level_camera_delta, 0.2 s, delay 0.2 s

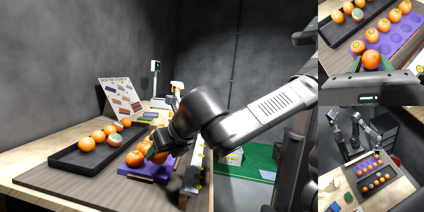R 10 234 468, -36 74 56, 84 0 54, 56. Base. Camera 319, 1 19 98, 100 -5 0

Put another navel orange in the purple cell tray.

R500530500500500500497 B500500500
